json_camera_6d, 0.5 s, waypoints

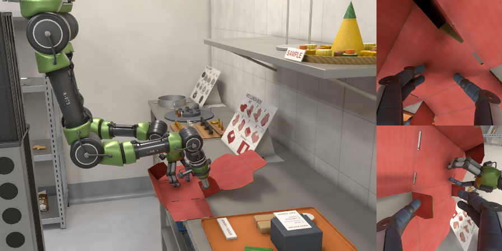R 36 196 1602, -3 41 91, -51 -79 34, 71, tips 0 -45 145, 12 43 146, -12 43 146. L -26 231 1752, 24 97 3, 63 -17 76, 54, tips 0 36 145, 12 -35 147, -12 -35 147. Base. Camera 1571, -3 -96 -27
{"right": {"position": [0.036, 0.196, 1.602], "rotation": [-0.862, 0.449, -0.235, -0.505, -0.793, 0.339], "gripper": 0.071, "thumb": [0.000, -0.045, 0.145], "index": [0.012, 0.043, 0.146], "middle": [-0.012, 0.043, 0.146]}, "left": {"position": [-0.026, 0.231, 1.752], "rotation": [-0.743, 0.164, 0.649, 0.625, -0.174, 0.761], "gripper": 0.054, "thumb": [0.000, 0.036, 0.145], "index": [0.012, -0.035, 0.147], "middle": [-0.012, -0.035, 0.147]}, "base": [0.000, 0.000, 0.000]}

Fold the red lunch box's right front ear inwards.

{"right": {"position": [-0.071, 0.247, 1.518], "rotation": [-0.954, 0.251, -0.166, -0.295, -0.889, 0.351], "gripper": 0.071, "thumb": [0.000, -0.045, 0.145], "index": [0.012, 0.043, 0.146], "middle": [-0.012, 0.043, 0.146]}, "left": {"position": [-0.028, 0.239, 1.755], "rotation": [-0.748, 0.160, 0.644, 0.625, -0.159, 0.765], "gripper": 0.066, "thumb": [0.000, 0.045, 0.147], "index": [0.012, -0.039, 0.147], "middle": [-0.012, -0.036, 0.146]}, "base": [0.000, 0.000, 0.000]}
